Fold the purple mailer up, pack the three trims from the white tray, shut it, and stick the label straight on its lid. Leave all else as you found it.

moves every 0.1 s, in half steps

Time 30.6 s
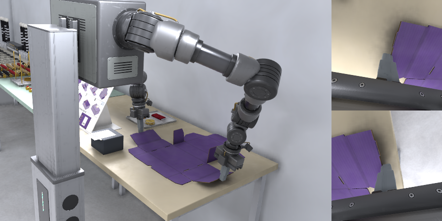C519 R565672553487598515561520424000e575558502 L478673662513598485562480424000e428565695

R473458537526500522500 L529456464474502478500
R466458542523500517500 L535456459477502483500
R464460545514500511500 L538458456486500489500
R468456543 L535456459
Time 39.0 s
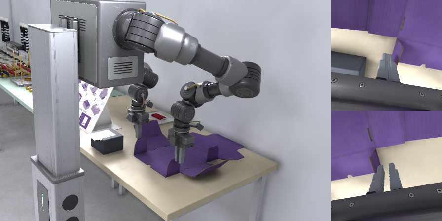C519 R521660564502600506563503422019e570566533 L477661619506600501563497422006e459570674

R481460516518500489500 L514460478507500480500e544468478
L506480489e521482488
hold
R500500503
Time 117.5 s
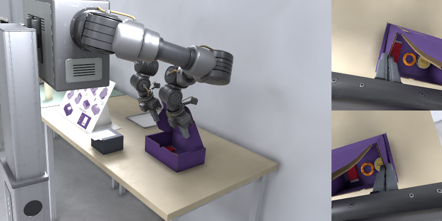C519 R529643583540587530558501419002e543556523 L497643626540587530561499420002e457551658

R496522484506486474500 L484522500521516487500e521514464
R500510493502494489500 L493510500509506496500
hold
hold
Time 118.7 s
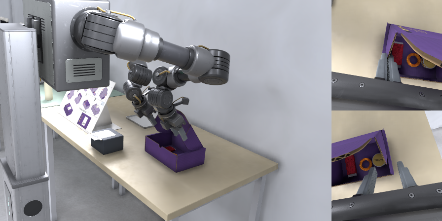C519 R522639576543585531555503417052e541553530 L495646626547581535555503417002e460553653

R445440484502566536532e480374595
R441434486502574540500e477352579
R440428495502576545500e483360541 L500500500
R444424509502576545500
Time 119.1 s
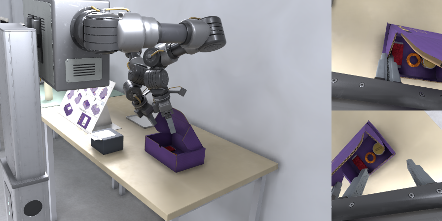C519 R511626574530594516509513401084e537528544 L494646626547581535555503417002e460554653

R451422525503576546500
R459422539503576546500
R469430554503576546500
R479442569504574544500
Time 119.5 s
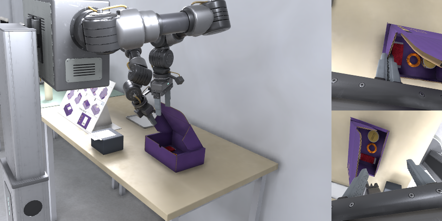C519 R502611581506599509455510411084e539517539 L495646626547581535555503417002e460554653

R497466581504574544500
R509492584504568541500e512532484
R506526552503546527500e510544492
R494552515503518511500e505546499
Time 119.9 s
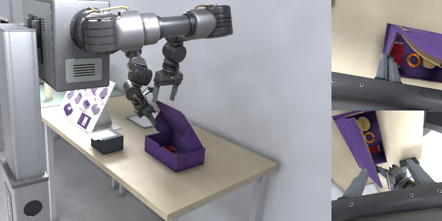C519 R502609595484598513420495440084e541521536 L495646626547581535555503417002e460554653

R478558487e505554499
R471546478e504550498 L498500499500500500522
R485520486500500500500
R501500498 L497498498
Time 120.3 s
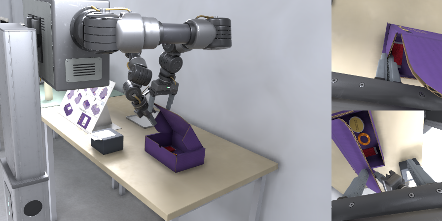C519 R498618593484598514420495441084e542530536 L494646626548581535555503417004e460554653

R507492504 L484480491498498503500e520470482
L467464490493498505481e526438483
L444462532488500505500e478436557
L433472579481504505500e397450644
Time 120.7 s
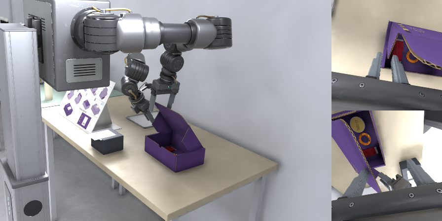C519 R500617593483598514420495441084e542529536 L489641626546583531555501417014e461545654

L471490601477504503500e357468666
L531502597477504500500e367482629
R491510499 L585510584475506499500e406494575
R482530480 L620514568475508499500e453504533
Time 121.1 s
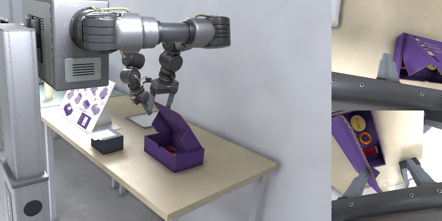C519 R498617594484598513420495441084e542530536 L491641645544588517553489416000e438541679

R471548467 L639518532476508498500e506512494
R465560465 L640528491476508498500
R465566473 L630534451482506499500
R465572477 L622538430489504498500
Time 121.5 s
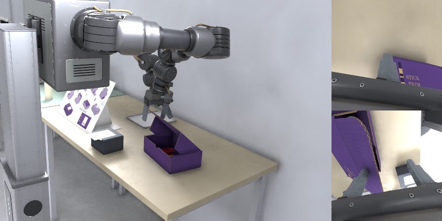C519 R492628588484598514420495441084e541539536 L517646646545589501549476416000e444546673

R470570480 L610548411
R480566483 L593568404500500500500
R497528494 L569574410
R517470510e506466501 L541568429
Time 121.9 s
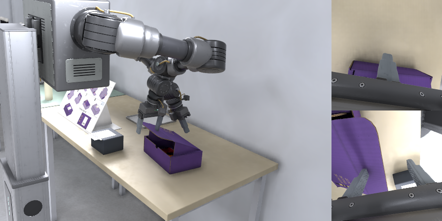C519 R488639585483598514420495441084e539549536 L536658628545590499549475416000e459559651

R537416528 L521548457
R548394540 L507524481
R509402512492500509500
R437426457480500526500
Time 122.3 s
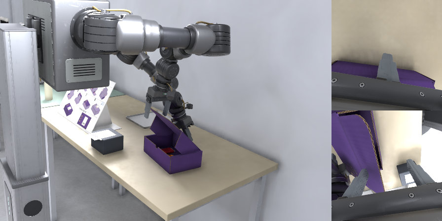C519 R494621590482598512420492441084e542533536 L538664623545589499549475416000e461565644

R409454430478500529500e504488498
R440478451487500518500
hold
hold
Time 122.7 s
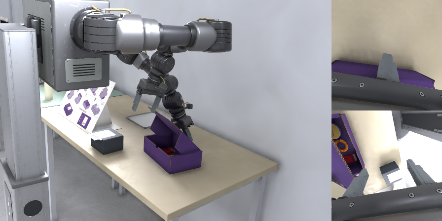C519 R482615581469595503422476442084e542532535 L538664622545589499549475416000e461565644

hold
hold
hold
R508510514500508500500 L495498485498506503500
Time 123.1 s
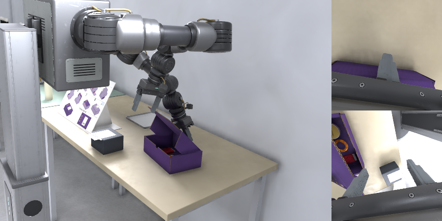C519 R482616581469595503422476442084e542532535 L538664623545589499549475416000e461565644

R515520530500516500500 L488498472493514508500
R510526531500518500500 L486498464491518511500
R501522519500514500500 L487498467493516512500
R506512513500508500500 L493496477495510509500
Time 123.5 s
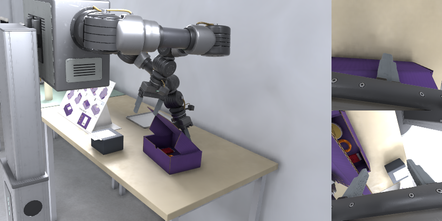C519 R484620586469595506416476451084e541536536 L536664617539592491542474413000e463563642

R518508513 L496496491496504507500
R517522510 L496494500490502517500
R512546507501500498500 L491492499482500531500
R511568504500502496500 L490492497483500529500
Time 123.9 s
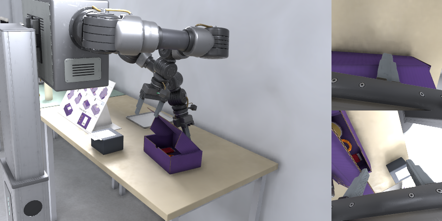C519 R485623588469595507416476451082e541539536 L536663616529595484543473414000e465562637

R516582505502502492500
R512590503504502489500e487554506 L494504494499502502500
R505592503508502486500e484556507 L498506499506500490500
R503594502511500481500 L501508498511500481500
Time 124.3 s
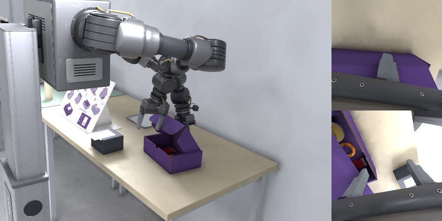C519 R487640589475596510414483451084e539549537 L535663616525595482544472414000e466562637

R507594504513500478500 L501508498512500479500
R521582512517500466500 L502508497510500483500
R536566518521502459500 L501508498507500488500
R537544519522500462500 L501506498505500491500e496500507
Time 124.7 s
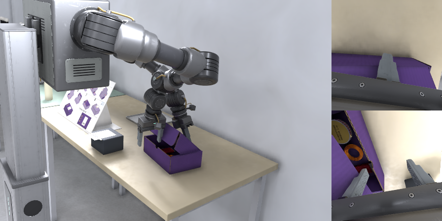C519 R491656591496598522413508451084e534560538 L536663616537592489541473413000e463563642

R525524512514500476500 L498506499504500493500e497498505
R486486492493500512500e506484501 L498506499503500495500
R452452472474502545500e519460495 L498506499503500495500
R438428464470500552500 L500506500503500495500
